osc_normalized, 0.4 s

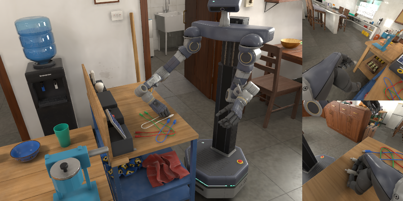R 432 -142 -3, -44 1 -90, 2 100 0, 3, tips 18 33 107, 18 57 108, 6 44 74, -10 40 66, -22 39 60. L 453 272 149, 58 -58 -57, -71 -70 0, 60, tips 15 -9 125, 21 -84 126, 4 -85 125, -12 -85 122, -28 -87 109. Base. Camera 1393 815 815, -58 -67 -46, -73 68 -6

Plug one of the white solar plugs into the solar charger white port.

[0.037, -0.081, 0.224, -0.008, -0.011, -0.256, 1.00, 0.004, 0.069, -0.038, 0.014, -0.075, -0.039, 0.001, -0.002, -0.022, 0.000, 0.000, -0.026, 0.001, 0.002, -0.016, 0.002, 0.001, -0.001, 0.000, 0.000, 0.000, -0.25, 0.000, 0.000, 0.000, 0.000, 0.000, 0.000, 0.000, 0.000, 0.000, 0.000, 0.000, 0.000, 0.000, 0.000, 0.000, 0.000, 0.000, 0.000]
